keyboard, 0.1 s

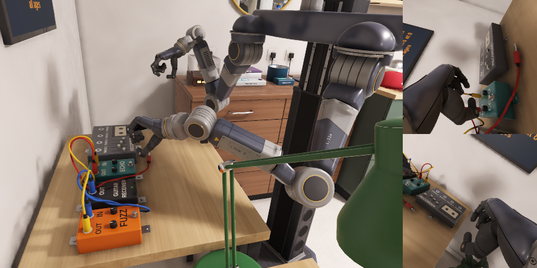R -141 253 1061, -15 95 -27, -86 -26 -43, 14, tips 17 27 107, 17 68 107, 6 44 74, -10 40 66, -21 39 60. L -176 369 678, -68 73 -11, 50 34 -80, 13, tips 17 -27 107, 18 -66 108, 6 -44 74, -10 -40 66, -22 -39 59. Base. Camera 475, 2 42 91, 100 -6 0

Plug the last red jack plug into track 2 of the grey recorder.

L> d4 r1 w8 i4 q4 l3
